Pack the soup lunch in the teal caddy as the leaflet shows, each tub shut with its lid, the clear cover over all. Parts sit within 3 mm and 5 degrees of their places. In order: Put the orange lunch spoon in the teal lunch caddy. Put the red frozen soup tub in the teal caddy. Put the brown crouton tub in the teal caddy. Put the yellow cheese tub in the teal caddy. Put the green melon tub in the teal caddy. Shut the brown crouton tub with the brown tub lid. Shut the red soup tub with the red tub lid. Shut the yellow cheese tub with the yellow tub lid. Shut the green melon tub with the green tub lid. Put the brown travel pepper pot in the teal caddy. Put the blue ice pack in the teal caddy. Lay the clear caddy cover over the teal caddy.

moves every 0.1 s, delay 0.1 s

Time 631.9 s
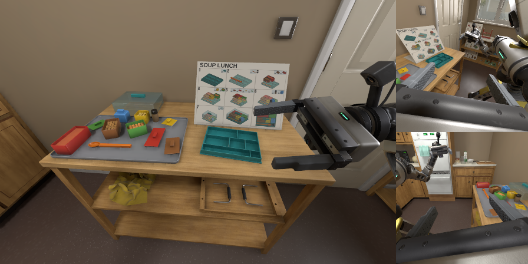C536 R530540301401515505502479598110e608585255 L424520276593522530528512405110e379568218 E488536

hold
R506500501
R516500503
R528500506
R539500509
R538500509
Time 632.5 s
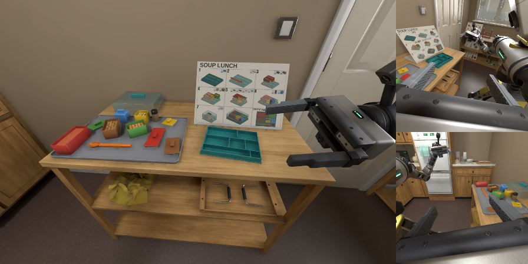C536 R538540303401515506502479598110e608585254 L424520276593522530528512405110e379568218 E488536

R529500507
R517500504
hold
hold
hold
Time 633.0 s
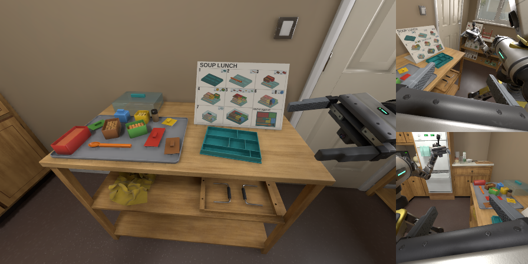C536 R549540305401515505502479598110e609585253 L424520276593522530528512405110e379568218 E488536

B505500496
B517500485
B533499472
R500501502 L500501503 B547498460
B554498455
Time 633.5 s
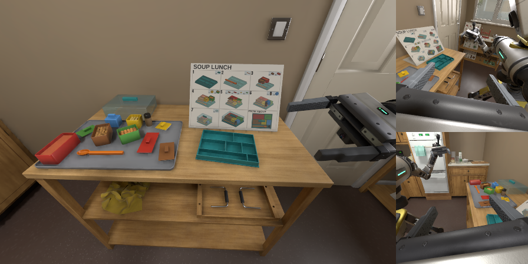C536 R549540305401515506502479598110e609585252 L424520276593522531528512405110e379568214 E488536

R501500501 B554498454
B547498460
B534499470
B518500484
R499499498 B504500491
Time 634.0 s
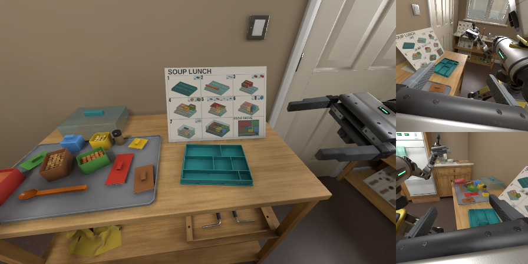C536 R549540305401515505502479598110e609584252 L424520276593522530528512405110e379567216 E488536

B498500485
B498500469
R501501500 B500500452
B501500440
R501500499 L501500501 B501500433
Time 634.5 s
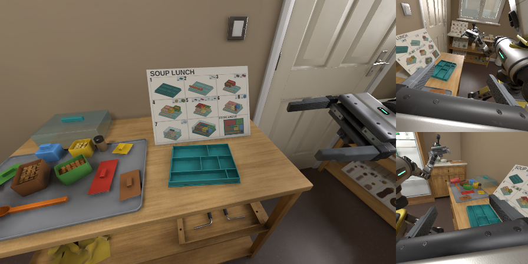C536 R549540305401515505502479598110e608585255 L424520276593522530528512405110e379567215 E488536

B500500429
B500500430
B500500434
B501500443
B500500455
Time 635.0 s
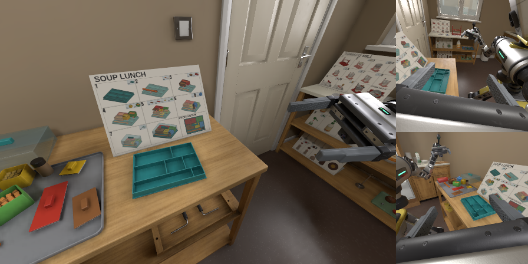C536 R549540305401515505502479598110e608585255 L425520276593522530528512405110e378567216 E488536

B500500469
R499500500 L499500499 B500500485
R499500501 L499500499
hold
hold
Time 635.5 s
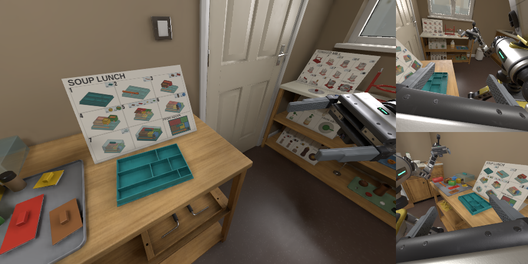C536 R549540305401515505502479598110e609585253 L424520276593522530528512405110e379567218 E488536

R500500500
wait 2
E505500
E525499
E556498
E590496
E616495
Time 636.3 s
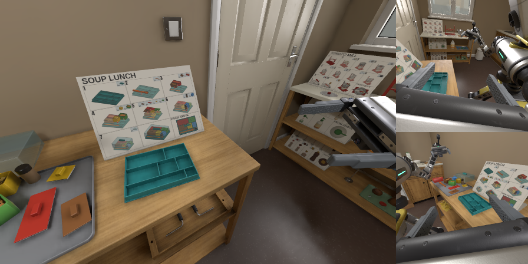C536 R556540301402515514511479597110e611585244 L429520282595522522520512403110e378568229 E493536

E629494
E626494
E608495
E576497
hold
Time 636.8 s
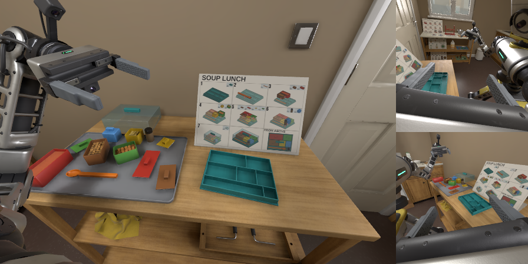C534 R589541254429515569566479572110e599585175 L476521314590522462459512410110e403568301 E529534

hold
hold
hold
hold
hold
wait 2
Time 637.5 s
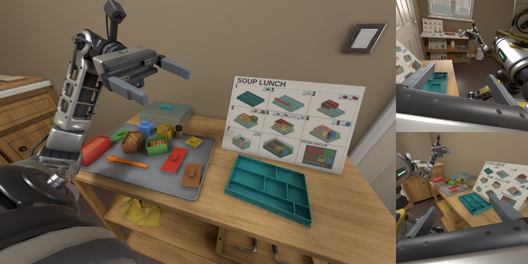C534 R592541240440515579576479562110e591585161 L489521316583522449446512417110e415568314 E537534

L501501500499499502500
L502503500497499504500
L503505500496498507500e498496501
L503507501494496510500e498495501
L504509501492495513500e496492501
L505512501490494516500e494490501
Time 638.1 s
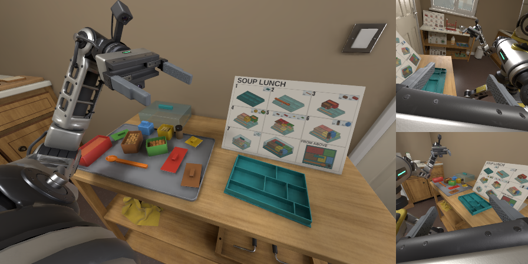C534 R592541240440515579576479562110e591585161 L490523317583527451448502415110e414567314 E537534

L506514501489492518500e494489501
L505516501488490520500e493487500
L504518502487488522500e492484500
L504520503486486524500e491483500
L502522504485483525500e491481499
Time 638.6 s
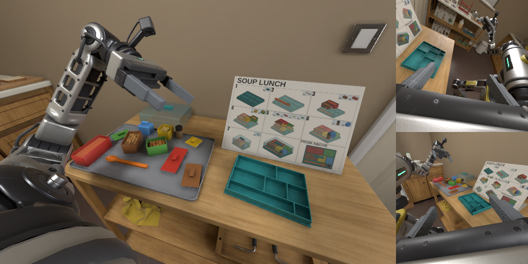C534 R592541240440515579576479562110e591585161 L492531317577545456468468411110e410560314 E537534

L500523504485481527500e491480499
L498525505485478528500e493479500
L496525506486475528500e491478498
L493526506487473528500e491477497
L490526507487471528500e492476497
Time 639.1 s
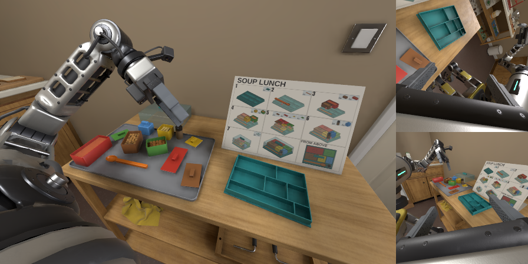C534 R592541240440515579576479562110e591585161 L492544320563570467524442423110e406549314 E537534

L488525508488468527500e494475497
L485524508490466526500e493476494
L482523508492465526500e493474493
L479522508494465525500e495474494
L477520509497464523500e496476494
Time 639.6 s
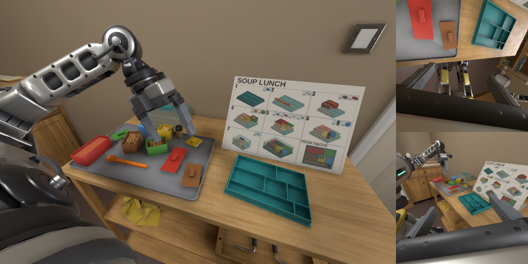C534 R592541240440515579576479562110e591586161 L485558324538591481585458468110e402536312 E537534

L475518508498463522500e496474492
L474514508500463520500e497475492
L474514507502465519500e499477493
L474511507504466518500
L473509506505467516500
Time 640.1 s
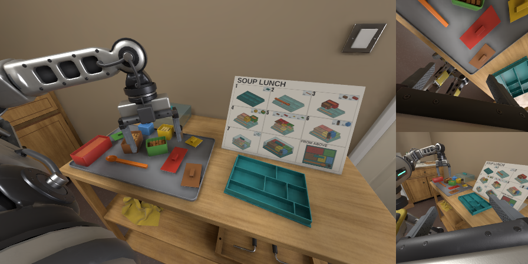C534 R592541240440515579576479562110e591585161 L472566328508600494594494533110e400523308 E537534

L474507505507469514500
L475505505508471513500e500483493
L476503504508474512500e501485494
L478502503508476510500
L481501503508479508500
